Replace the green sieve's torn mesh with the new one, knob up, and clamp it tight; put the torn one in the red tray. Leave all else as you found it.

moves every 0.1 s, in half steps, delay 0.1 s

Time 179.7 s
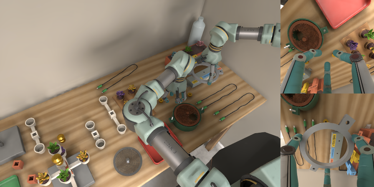C553 R590691432500600499492501600136t500422647i566538647m436537648e648614394 L546698389500600501411500454036t500526647i522488646m478487646e502644333

R506496509 L599500457500504500500
L577498466
L554498476
L530498488500502498500
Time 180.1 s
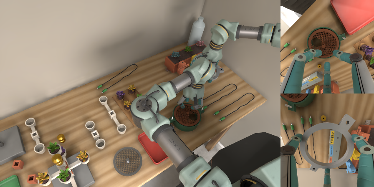C553 R591691434500600500493500600136t500422647i566538647m436537648e647615394 L562698382499600501410500456036t500526647i522488646m478487646e508646337

hold
hold
L499498496500500500500
hold
hold
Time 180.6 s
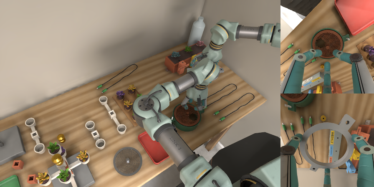C553 R591692434500600500493500600136t500422647i566538647m436537648e647615394 L565698382500600500410500457036t500526647i522488646m478487646e510647339

hold
R501496496 L498498498
L497498496
hold
hold
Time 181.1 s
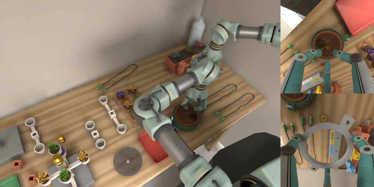C553 R591692434500600500493500600136t500422647i566538647m436537648e647615394 L565698382500600500410500457036t500526647i522488646m478487646e510647338

hold
Rt501523504i470480503m527484503 L500506498t500497500i498501500m503501500
Rt501523504 L500516498t500495498i495503498m506503498
Rt501523504 L499526496t500497500i498501500m502501500
Rt501522504 L499530496t500495499i493503498m506504498
